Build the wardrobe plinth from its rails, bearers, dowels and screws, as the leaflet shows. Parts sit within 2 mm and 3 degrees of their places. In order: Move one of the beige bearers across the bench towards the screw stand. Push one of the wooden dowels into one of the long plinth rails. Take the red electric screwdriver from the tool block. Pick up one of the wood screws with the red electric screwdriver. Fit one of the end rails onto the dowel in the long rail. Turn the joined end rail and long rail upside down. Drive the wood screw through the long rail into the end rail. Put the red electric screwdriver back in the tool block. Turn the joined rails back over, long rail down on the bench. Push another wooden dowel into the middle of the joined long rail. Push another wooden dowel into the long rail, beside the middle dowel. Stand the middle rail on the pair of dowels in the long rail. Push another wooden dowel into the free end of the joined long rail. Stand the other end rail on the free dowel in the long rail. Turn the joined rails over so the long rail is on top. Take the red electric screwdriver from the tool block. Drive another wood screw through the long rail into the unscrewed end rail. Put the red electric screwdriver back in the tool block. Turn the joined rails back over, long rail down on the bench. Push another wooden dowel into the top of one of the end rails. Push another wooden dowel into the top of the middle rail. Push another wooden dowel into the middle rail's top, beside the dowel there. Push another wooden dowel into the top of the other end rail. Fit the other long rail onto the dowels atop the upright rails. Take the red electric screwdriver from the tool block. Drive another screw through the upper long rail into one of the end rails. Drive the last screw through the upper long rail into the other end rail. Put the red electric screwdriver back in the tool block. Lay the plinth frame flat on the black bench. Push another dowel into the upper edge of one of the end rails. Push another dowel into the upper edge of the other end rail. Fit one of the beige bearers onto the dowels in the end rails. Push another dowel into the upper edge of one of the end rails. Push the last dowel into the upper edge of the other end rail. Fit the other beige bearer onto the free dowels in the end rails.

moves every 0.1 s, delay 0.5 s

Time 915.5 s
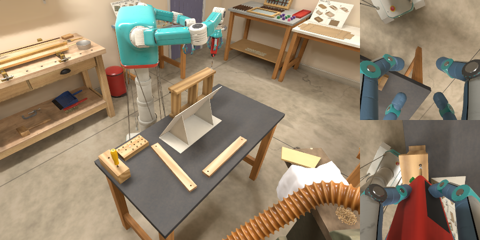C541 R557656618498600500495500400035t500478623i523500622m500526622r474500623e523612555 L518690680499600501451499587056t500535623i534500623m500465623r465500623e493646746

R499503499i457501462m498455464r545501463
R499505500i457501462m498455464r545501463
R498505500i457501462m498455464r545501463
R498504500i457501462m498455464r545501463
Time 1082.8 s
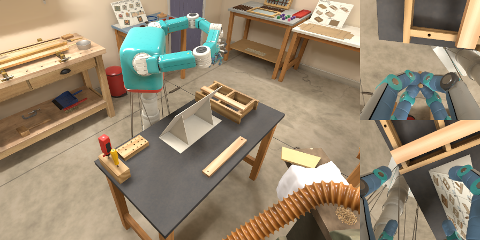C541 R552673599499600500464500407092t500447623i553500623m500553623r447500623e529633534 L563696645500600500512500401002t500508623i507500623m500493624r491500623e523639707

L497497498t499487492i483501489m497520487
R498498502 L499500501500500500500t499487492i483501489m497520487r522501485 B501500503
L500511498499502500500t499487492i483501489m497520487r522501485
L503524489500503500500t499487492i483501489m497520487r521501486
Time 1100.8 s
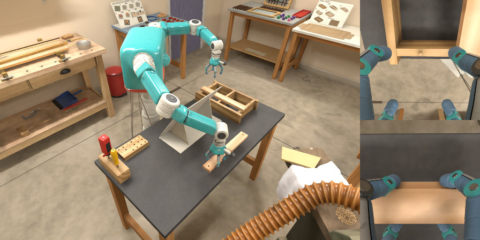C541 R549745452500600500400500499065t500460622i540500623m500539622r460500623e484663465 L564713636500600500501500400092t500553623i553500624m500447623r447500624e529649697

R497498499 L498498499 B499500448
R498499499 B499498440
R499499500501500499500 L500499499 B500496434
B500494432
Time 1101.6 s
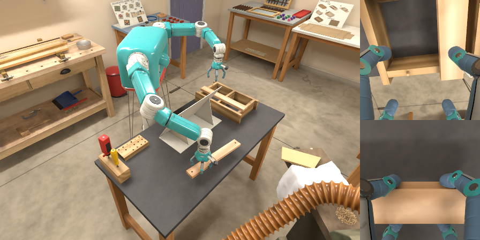C541 R520745438500600500401500517065t500460622i540500623m500539622r460500623e455663462 L567713616500600500483500401092t500553623i553500624m500447623r447500624e545649680

R501498500i451501473m499451472r549501471 L500499501 B500484489
R502497502i451501473m499451472r549501471 L500499503
Ri451502473m499451472r549501471
Ri451502472m499451471r549502471 L498498501
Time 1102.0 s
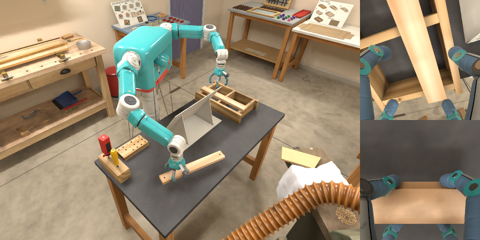C541 R491745429500600500406500533065t500460622i540500622m500539622r460500623e435663463 L567713596500600500467500406092t500553623i553500624m500447623r447500624e555649666

Ri451502473m499451472r549502471
R499498500i451502473m499451472r549502471
Ri451502473m499451472r549502471
Ri451502473m499451472r549502471
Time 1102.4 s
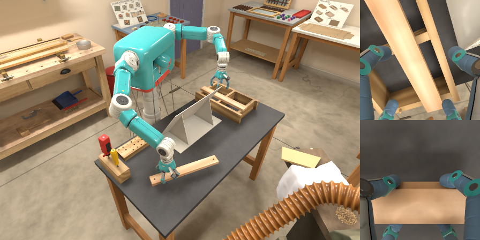C541 R483745426500600500408500538065t500460622i540500622m500539622r460500623e428663464 L568714590500600500462500408092t500553623i553500624m500447623r447500624e559649660

Ri451502473m499451472r549502471
Ri451502473m499451472r549502471
R500496501i451502473m499451472r549502471 L499497500 B500500500
R506488503502496496500i451502473m499451472r549502471 L497487497496499505500
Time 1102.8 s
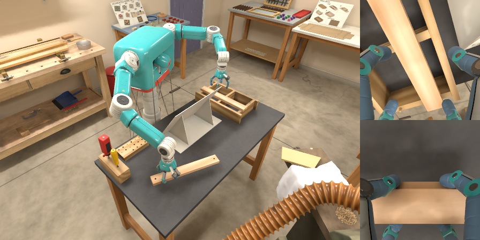C541 R484745427500600500407500538065t500460622i540500622m500539622r460500623e429663464 L568713590500600500462500407092t500553623i553500624m500447623r447500624e559649661

R517478506504491493500i451502473m499451472r549502471 L496476492491497511500
R522464511506486489500i451502473m499451472r549502471 L491462489486495516500
R528455513507483485500i451502473m499451472r549502471 L488452485483495521500
R534451514508481483500i451502473m499451472r549502471 L489453482481495524500
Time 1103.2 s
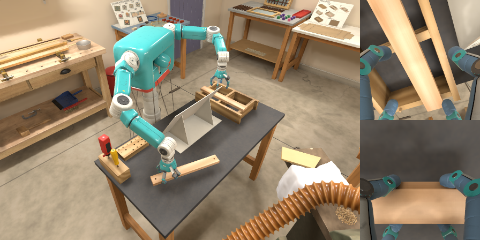C541 R484745427500600500407500538065t500460622i540500622m500539622r460500623e429663464 L568713590500600500462500407092t500553623i553500624m500447623r447500624e559649661

R538450517509479483500i451502473m499451472r549502471 L489458481480494526500
R537451522508479481500i451502473m499451472r549502471 L487463481481494527500
R535453527507479479500i451502473m498451472r549502471 L486467482481495527500
R534455531505479478500i451502473m498451471r549502471 L486473482482495527500
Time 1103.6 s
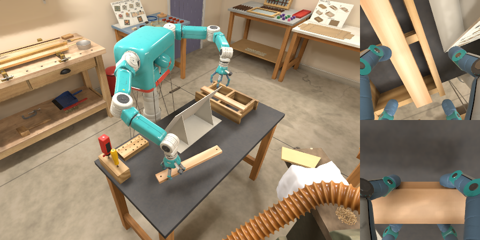C541 R493734430511599507403509522065t500460622i540500622m500539622r460500623e429659463 L566701586482597484469480407092t500553623i553500624m500447623r447500624e559648665

R535458535504479477500i451503473m498451471r549502471 L488478482483496527500
R534460540503480475500i451503473m498451471r549502471 L488485482482497528500
R531463543503481474500t500535485i451503473m498451471r549502471 L487490481482497528500
R528466546502482473500i451503473m498451471r549503471 L482495479484498527500
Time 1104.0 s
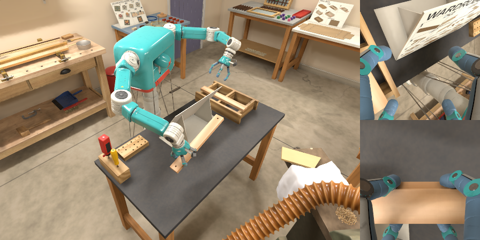C541 R509713438532592524406534494065t500460622i540500622m500539622r460500623e431656463 L560683577450575457492446416092t500553623i553500624m500447623r447500624e559654666

R526469548500484472500i451503473m498451471r549503471 L480499476486498525500
R525472551499485471500i451503473m498451471r549503471 L479500476490499517500
R523474555499487471500i451503473m498451471r549503471 L479499480495499508500
R520478558498489471500i451503473m498451471r549503471 L485498489498500503500
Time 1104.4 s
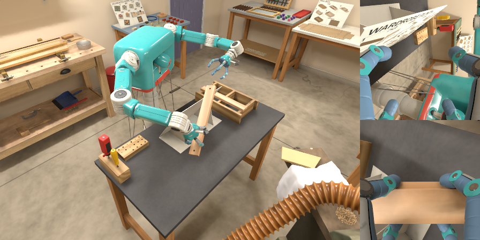C541 R524695454551576541430564470065t500460622i540500622m500539622r460500623e431657463 L554674568430535439523429433092t500553623i553500624m500447623r447500624e557668663

R517482559498491471500i451503473m498451471r549503471 L494499497
R515487562497492472500i451503473m498451471r549503471
R513490563497494473500i451503473m498451471r549503471
R511492561497496474500i451503473m498451471r549503471 L499499501
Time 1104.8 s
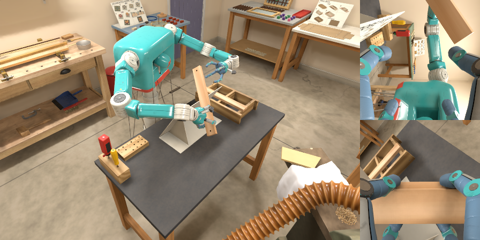C541 R535684473564555553465583456065t500460622i540500622m500539622r460500623e431662464 L547673559425503434545429446092t500553623i553500624m500447623r447500624e552679657

R509494558497496476500i451503473m498451471r549503471
R507495548498497481500i451503473m498451471r550503471
R505496534499498487500i451503473m498451471r550503471
R502497518500499493500i451503473m498451471r550503471
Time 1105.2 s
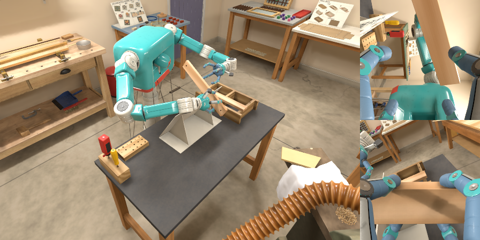C541 R545676503574524563515585449065t500460622i540500622m500539622r460500623e435678469 L544673556425500434547430447092t500553623i553500624m500447623r447500624e551681655

R500498506i451503473m498451471r549503470
Ri451503473m498451471r549503470
Ri451503473m498451471r549503470
Ri451503473m498451471r549503471
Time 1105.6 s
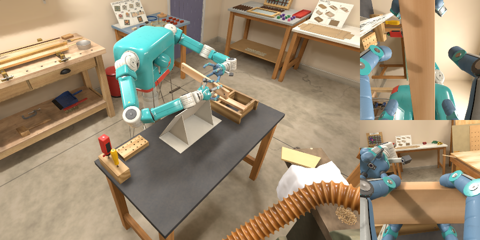C541 R549673525575502566544572447065t500460622i540500622m500539622r460500623e441691476 L544673556425500434547430447092t500553623i553500624m500447623r447500624e551681655

Ri451503473m498451471r549503471
R498498501i451503473m498451471r549503471
R497498501i451503473m498451471r549503470 L498498501
R498499500500500501500i451503473m498451471r549503470
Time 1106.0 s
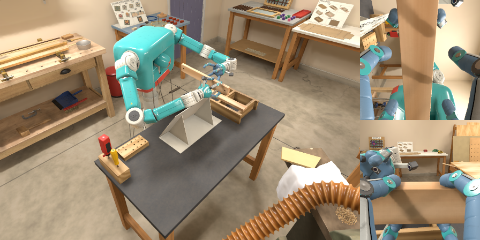C541 R550673528575499566547570447065t500460622i540500622m500539622r460500622e442692477 L544673556425500434547430447092t500553623i553500624m500447623r447500624e551681655

Ri451503473m498451471r549503470
R499498501501500501500i451503473m498451471r549503470
Ri451503474m498451471r549503471
Ri451503474m498451471r549503471 L496499496
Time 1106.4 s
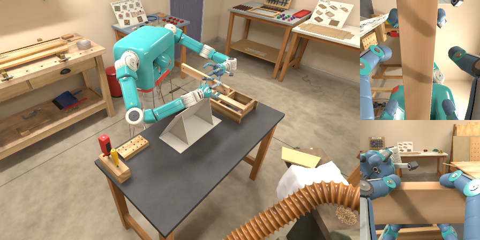C541 R550673528575499566547570447065t500460622i540500622m500539622r460500622e441692477 L544673556425500434547430447092t500553623i553500624m500447623r447500624e551681655

R499498500i451503474m498451471r549503471 L491501488500501499500
Ri451503474m498451471r549503471 L487501483
Rt500534486i451503474m498451471r549503471 L486501483500501499500
Ri451503474m498451471r549503471 L488500488
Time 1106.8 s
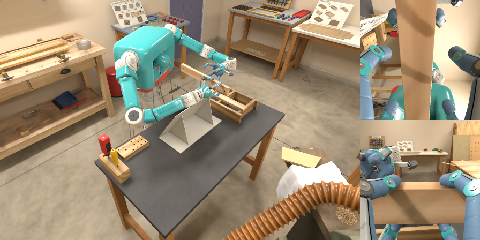C541 R549673528575500566547571447065t500460622i540500622m500539622r460500622e441692477 L544673556425500434547430447092t500553623i553500624m500447623r447500624e551681655

Ri451503474m498451471r549503471 L493499494
Ri451503474m498451471r549503471
Ri451504474m498451471r549503471
Ri451504474m498451471r549503471
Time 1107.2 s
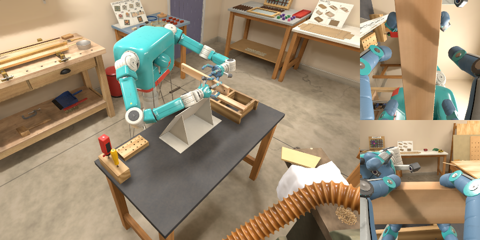C541 R549673528575500566547571447065t500460622i540500623m500539622r460500622e441692477 L540674551424500435546429446092t500553623i553500624m500447623r447500624e550681650

Ri451504474m498451471r549503471 Lt500493500i496500500m500504500r504500500
Ri451504474m498451471r549503471 L498498500
Ri451504474m498451471r549503471 Lt500495500m500505500
Ri451504474m498451471r549503471 Lt500499500i496500500m500505500r504500500
Ri451504474m498451471r549503471 L498499500i496500500m500505500r504500500
Ri451504474m498451471r549503471 L497499499t500504500i496500500m500505500r504500500
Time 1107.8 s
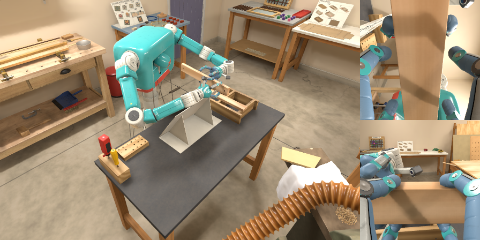C541 R549673528575500566547571447065t500460622i540500623m500539622r460500622e441692477 L538674548424501435545429446091t500552623i553500624m500447623r447500624e549681649

Ri452504474m498451471r549504471 Lt500504500i496500500m500505500r504500500
Ri452504474m498451471r549504471 L498498500i495500500m500505500r505500500
Ri452504474m498451470r549504470 L498498500i495500500m500505500
Ri452504474m498451471r549504471 L498498500i495500500m500500499r499500500
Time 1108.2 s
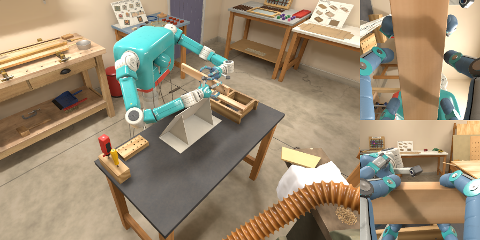C541 R549673528575500566547571447065t500460622i540500623m500539622r460500622e441692477 L537674548424501435545429446080t500546623i548500624m500453623r452500624e549681649

Ri452504474m498451471r549504470 Lt500495500i494500499m500506499r506500499
Ri452504474m498451471r549504470 L498499500t500482498i477500494m500523494r524500494
Ri452504474m498451471r549504470 Lt500469492i460500483m500541483r542500483
Ri452504474m498450470r549504470 Lt500463486i450500471m500550471r553500471
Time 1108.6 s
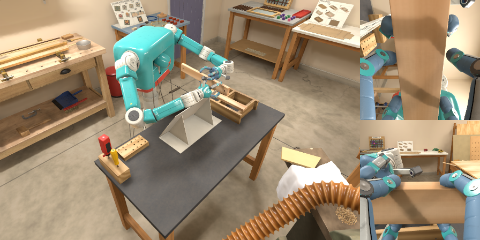C541 R549673528575500566547571447065t500460622i540500622m500539622r460500622e441692477 L537674548424501435545429446079t500550623i543500624m500458623r456500624e549681648

Ri452504474m498451470r549504470 L499498500
R499498500500500500500t500520495i470502491m498468489r532502489 Lt500466487
R498499500t500502500i497500500m500497500r503500500 Li452500472r551500472
R498499500t500499500i501500500m500501500r499500500 L499498501500500500500
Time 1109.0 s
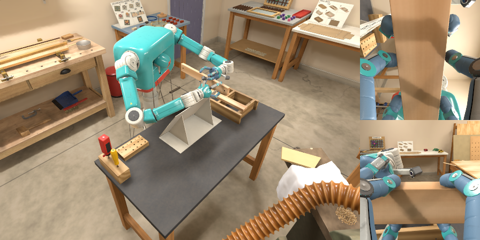C541 R549673528575500566547571447065t500460622i540500622m500539622r460500622e441692477 L536674548424501435546429446068t500543623i539500623m500461622r457500623e549681648

R497499500t500498500i502500500m500502500r498500500
R494498496t500497500i502500500m500502500r498500500
R486498489t500494500i506500500m500507500r494500500
R480499483t500489500i511500500m500512500r489500500
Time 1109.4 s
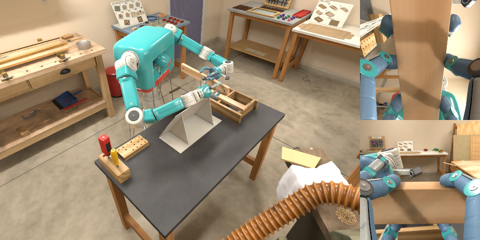C541 R549673528575500566547571447066t500460622i540500623m500539623r460500623e441692477 L536674547424501435545429446065t500541622i538500622m500462622r459500622e549681648

R478499481t500492500i509500500m500510500e477499495
R483498486t500496500i504500500m500505500r495500500 L503498504502500498500
R491498493m500501500 L511498513507500493500
L521498523512499487500
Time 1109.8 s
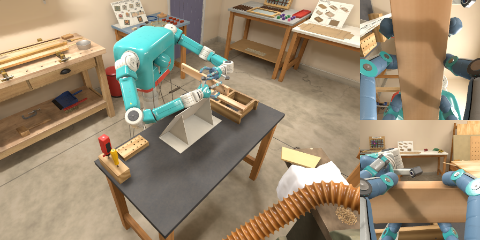C541 R548673526575500566547571447074t500456623i544500623m500544623r456500623e438692476 L536674548424501435545429446065t500541622i538500622m500462622r459500622e549681648

L530500533517499482500
L536503539520500479500
L539507541521500478500
L539513541522499477500i452499472r550499472
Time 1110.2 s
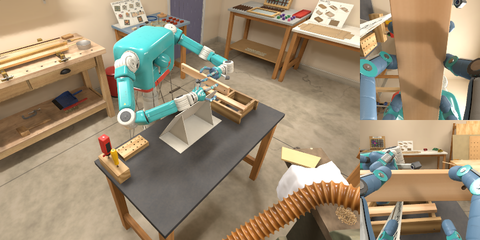C541 R540673520575500566547571447093t500447623i553500623m500553623r447500623e431692475 L538674549424504435544430444065t500541622i538500622m500462622r459500622e551678650

L539519541522499477500i452499472r550499472
L538524541522499477500i452499472r550499472
L537528540521499477500i452499472r550499472
L535531538520498478500i452499472r550499472
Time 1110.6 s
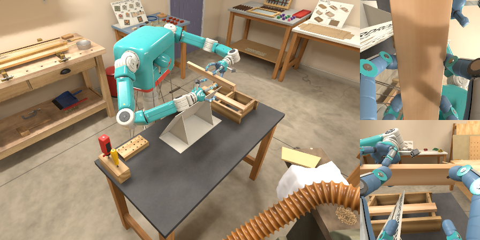C541 R540673520575500566547571447092t500447623i553500623m500553623r447500623e431692475 L552677563431541441525437427065t500541622i538500622m500462622r459500622e558662660

L533535536519498479500i452499472r550498472
L532538534519499480500i452498472r550498472
L531541533518499481500i452498472r550498472
L527542529515499482500i452498472r551498472
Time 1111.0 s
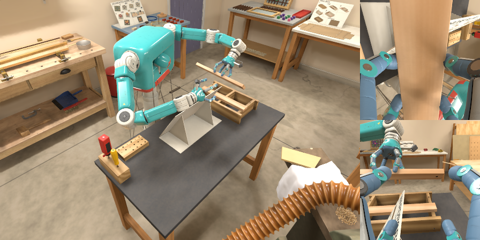C541 R540673520575500566547571447092t500447623i553500623m500553623r447500623e431692475 L570688581453578459508458410065t500541622i538500622m500462622r459500622e559651666

L521542523512499486500i452498472r551498472
L513537515508499491500i452498472r551498472
L506531507504499495500i453498472r550498472
L501521502501500498500i453498472r550498472
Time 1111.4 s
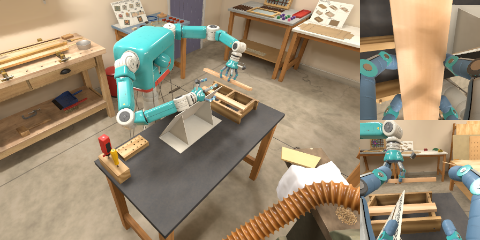C541 R540673520575500566547571447092t500447623i553500623m500553623r447500623e431692475 L583703595478596481501481402065t500541622i538500622m500462622r459500622e559649668

L499509501i453498472r550498472
Li453498472r550498472
Li453498472r550498472
L499497500i453498472r550498472
